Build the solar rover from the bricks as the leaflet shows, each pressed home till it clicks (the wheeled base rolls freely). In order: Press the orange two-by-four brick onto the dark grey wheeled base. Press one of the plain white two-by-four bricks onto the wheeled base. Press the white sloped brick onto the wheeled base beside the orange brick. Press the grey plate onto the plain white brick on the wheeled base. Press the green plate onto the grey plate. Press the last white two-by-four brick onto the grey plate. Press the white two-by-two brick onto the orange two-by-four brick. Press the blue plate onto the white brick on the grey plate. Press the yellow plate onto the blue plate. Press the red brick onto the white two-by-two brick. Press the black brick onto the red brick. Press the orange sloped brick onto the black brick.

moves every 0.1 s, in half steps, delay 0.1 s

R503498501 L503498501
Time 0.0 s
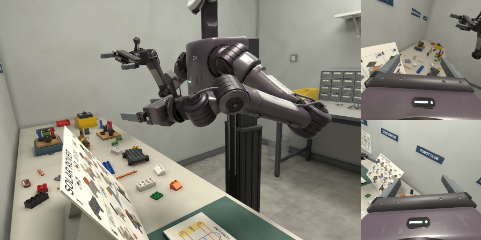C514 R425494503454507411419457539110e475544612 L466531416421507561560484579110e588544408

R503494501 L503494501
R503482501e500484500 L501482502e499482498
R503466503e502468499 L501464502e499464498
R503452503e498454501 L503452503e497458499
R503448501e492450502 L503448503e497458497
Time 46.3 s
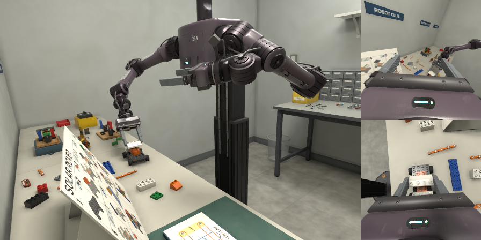C514 R440588498529577444411500454062e430505606 L490510427408507539537484591110e610523451

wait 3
R506498492
R512498479
R517500469
R521502466
R521504466
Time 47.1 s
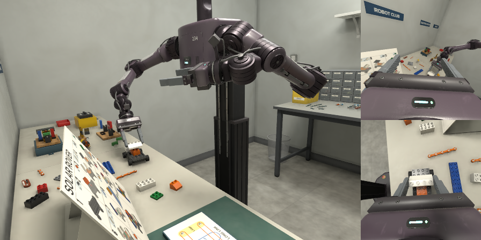C514 R442588493529577444411500454062e429507602 L490510427408507539537484591110e610523451

R520506471
R513514481
R504522494
R500520500
R499514503
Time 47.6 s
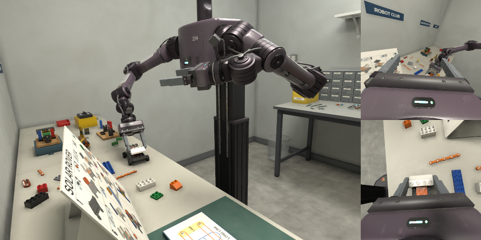C514 R446592486529577444411500454062e429510596 L490510427408507539537484591110e610523451

R499510504
R500506506
R500504506
R499504504
R501504502
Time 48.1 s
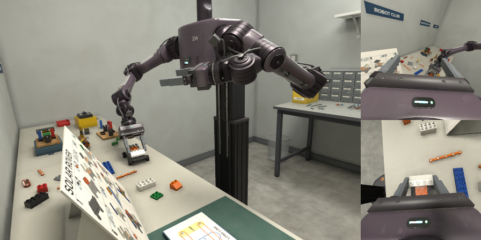C514 R446594487529577444411500454062e429511595 L490510427408507539537484591110e610523451

R501502502
R501500504
R504500505
R506502504
R504502505
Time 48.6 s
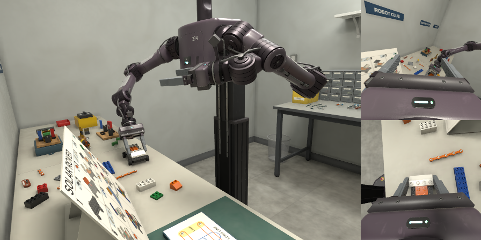C514 R446595487529577444411500454062e429512595 L490510427408507539537484591110e610523451

R502508506502500499500
R501514504504500501500
R500524506
R499530511506500500500
R498532513
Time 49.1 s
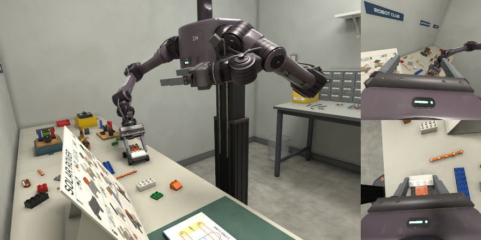C514 R446596487529577443411500454062e429512595 L490510427408507539537484591110e610523451

R499524511507500502500
R501514508505500503500
R499502504503500501500
R501500502500500500500
hold
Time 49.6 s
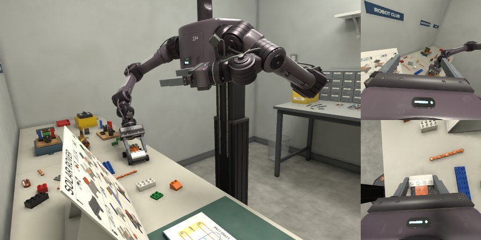C514 R446596487529578444411500453062e429512595 L490510427408507539537484591110e610523451

hold
hold
hold
R501500502500500500524
hold
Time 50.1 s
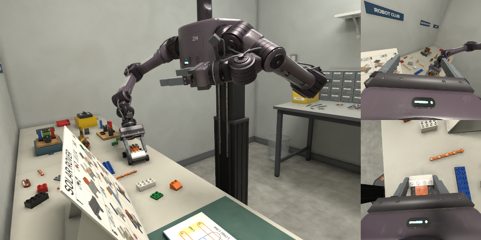C514 R446596487530577444412500453062e429512595 L490510427408507539537484591110e610523451

hold
hold
hold
hold
R501494502
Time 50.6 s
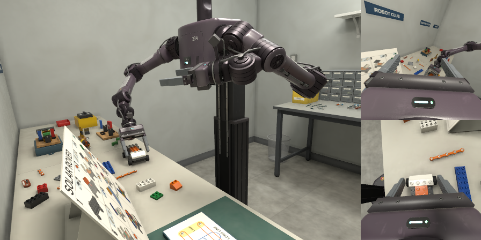C514 R446596487530577444411500453086e429512595 L490510427408507539537484591110e610523451

R501476502
R499456504500502500500
R489446512500510500500
R478444522500520500500
R469456535500530500500
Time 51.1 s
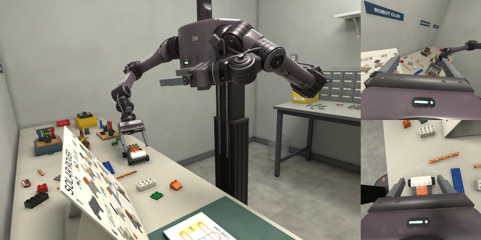C514 R445588488528578443410500457086e429509598 L490510427408507539537484591110e610523451

R461470542498536501500
R456480548498536501500
R455486548498536501500
R453490549499538498500
R453494549499538498500
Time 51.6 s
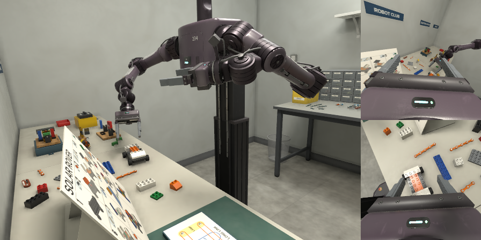C514 R434580499508577437401500487086e433502614 L490510427408507539537484591110e610523451

R453496549498538501500
R453496551499536503500
R456496552498536501500
R455498550498538501500
R454498553500538500500
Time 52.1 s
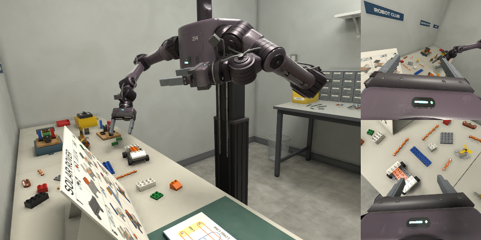C514 R420579513485576437403500524086e440496626 L490510427408507539537484591110e610523451

R454498553500538500500
R454498553498538501500
R454496553499536503500
R454496553501536502500
R456498552500538500500
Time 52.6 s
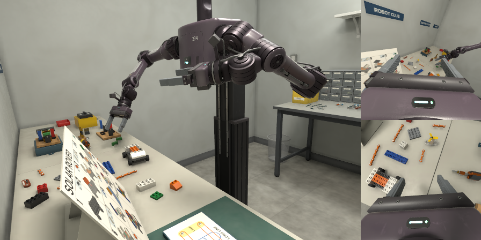C514 R407579527463576446418500557086e445491632 L490510427408507539537484591110e610523451

R454498554500538500500
R456498554501538502500
R457498556501538502500
R457496556498536501500
R457496556498538501500
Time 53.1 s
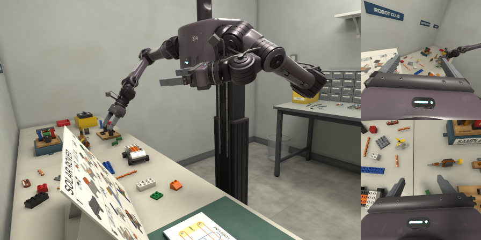C514 R394578542446576463443500582086e447488635 L490510427408507539537484591110e610523451

R457496556501538502500
R456496554501536502500
R458498553501536502500
R463498550500534500500
R471496541500528500500
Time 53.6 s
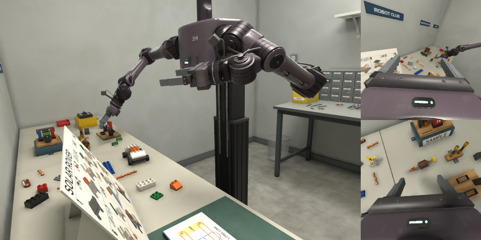C514 R382578557436575484476500597086e447487635 L490510427408507539537484591110e610523451

R485496524501516502500
hold
hold
hold
hold
hold
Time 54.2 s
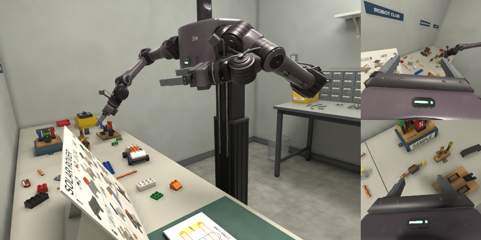C514 R378577563434575493489500599086e446488634 L490510427408507539537484591110e610523451

R504500499
hold
R503500501
hold
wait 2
B501504500
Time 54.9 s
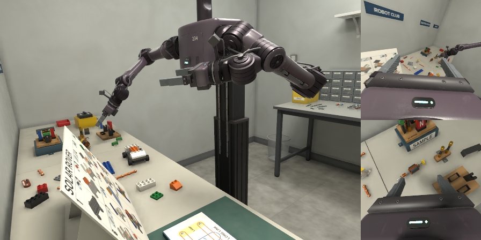C514 R378577563434575493489500599086e446488634 L490510427408507539537484591110e610523451

B504511500
B507520500
B509528500
B512535499
B514542499
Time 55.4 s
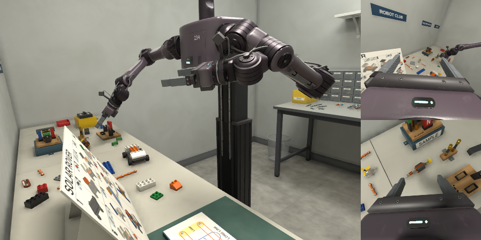C514 R380578553434575493489500599086e448488626 L492510417408507539537484592110e612523443

B516547500
B517552500
B519556499
B520560499
B521562499
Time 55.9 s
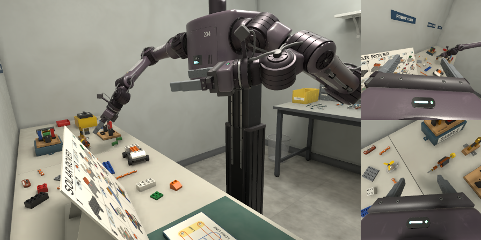C514 R388578524434575493489500599086e456488599 L499510389408507539537484591110e619523415

B522564499
B522564499
B521563500
B520561500
B520559499
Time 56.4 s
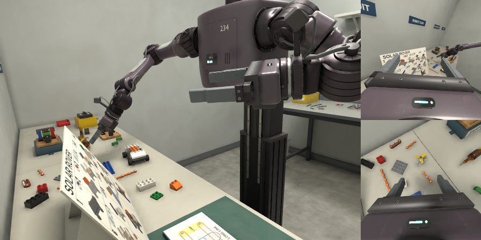C514 R398577488434575493489500599086e466488563 L509510352408507539538484591110e628523379

B519556499
B517551500
B515545500
B513539499
B511532499
